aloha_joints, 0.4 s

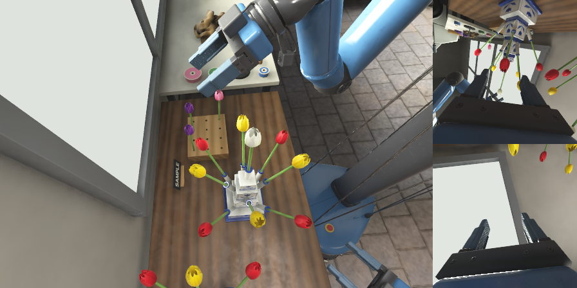R joints -7 23 132 -8 -100 8, 606 -181 1336, 83 -3 -56, 8 99 7, 70. L joints 38 -3 80 77 -104 -105, 407 203 994, 35 -92 -15, 93 36 -4, 67. Torso joints 840. Base. Camera 665 121 1618, -11 -48 -87, -94 33 -7
[0.665, -0.059, 1.388, 1.346, -1.823, -1.826, 0.72, -0.124, 0.410, 2.309, -0.136, -1.742, 0.147, 0.74, 0.840, 0.000, 0.000, 0.000]

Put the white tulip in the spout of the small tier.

[0.664, -0.060, 1.389, 1.346, -1.822, -1.826, 0.72, -0.098, 0.412, 2.295, -0.115, -1.727, 0.138, 0.74, 0.840, 0.000, 0.000, 0.000]
